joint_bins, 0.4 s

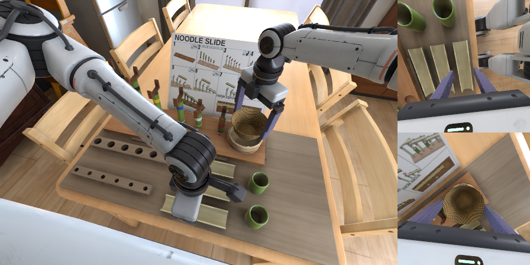R joints 95 7 -110 59 105 -77 95, 561 -51 840, -1 0 -100, -72 -70 1, 122. L joints 94 21 -115 128 78 -69 18, 274 64 785, 0 0 -100, -100 1 0, 62. Torso joints 318. Base. Head 14 52. Camera 143 19 1279, 60 15 -79, 24 -97 0

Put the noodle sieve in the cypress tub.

122 127 129 125 123 130 127 222 127 128 127 128 127 128 128 124 129 128 128 128 128 128
